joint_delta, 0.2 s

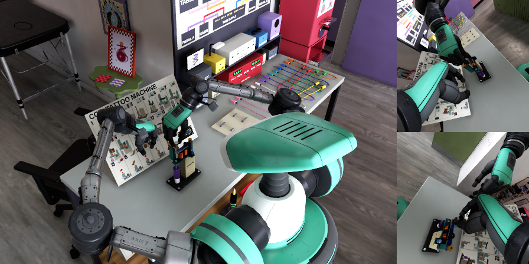R joints 91 48 -68 103 108 -73 -25, 465 -75 1111, 1 4 -100, 19 98 4, 4, tips 15 33 124, 16 60 126, 6 44 72, -10 41 64, -21 41 57. L joints 110 38 -87 89 122 -71 -34, 488 36 1141, 0 0 -100, -9 100 0, 12, tips 15 -28 124, 15 -66 126, 7 -43 74, -10 -41 66, -21 -39 59. Torso joints 274. Base. Camera -223 566 1950, 51 -56 -65, -74 -67 0

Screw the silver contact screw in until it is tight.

R500500500500500500501507t501495500i499505500m500500499r500500500l500500500 L500500500500500500500501t500500500i500500500m500500500r500500500l500500500 B500500500
